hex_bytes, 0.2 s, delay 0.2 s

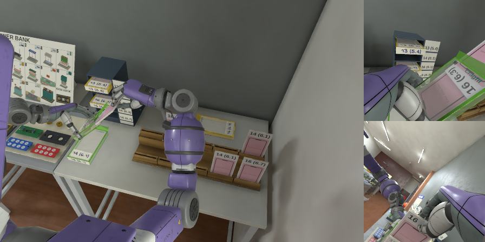R -178 544 583, -71 67 21, -65 -74 17, 0, tips 15 38 124, 23 53 126, 6 53 125, -10 42 56. L -320 704 631, 67 72 -17, -27 3 -96, 90, tips 15 8 124, 21 -97 126, 4 -97 126, -13 -97 122. Base. Camera 857, 3 72 69, 100 -5 0

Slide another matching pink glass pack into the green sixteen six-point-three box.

7F67DE92F7F78097FFFFF800800800800800800800800800800800800800800800800800800374800800800800800800800800800800800800800800800
